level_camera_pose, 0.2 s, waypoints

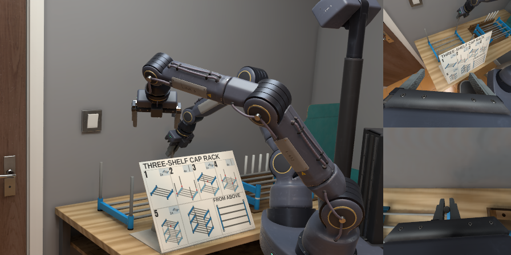R -63 482 2095, -39 82 42, 73 -1 68, 11. L -93 254 1491, -5 76 65, 100 0 8, 110. Base. Camera 677, 1 17 98, 100 -6 0
R484621774461582542573499568011 L477564623495576565600500508110 B500500500

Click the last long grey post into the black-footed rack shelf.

R484623774461582542573499568000 L477564623494576565600500509110
